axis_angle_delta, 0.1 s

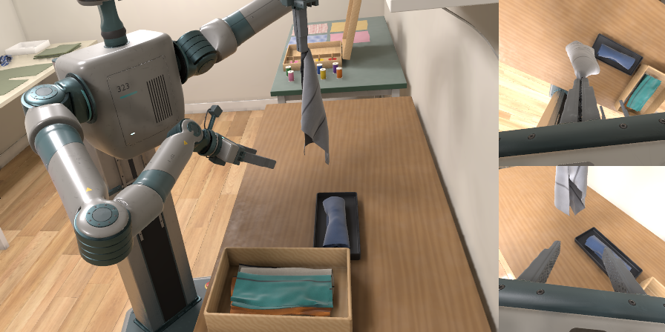R 381 164 258, 15 80 -59, 98 -19 0, 80. L 363 401 502, 0 0 -100, 93 -36 0, 2. Base. Camera 1208 -621 895, -65 58 -50, 71 69 -13

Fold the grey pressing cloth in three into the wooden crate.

right position: 0.0 0.0 0.0
left position: 0.0 0.0 0.0; gripper: 0.0
base: 0.0 0.0 0.0
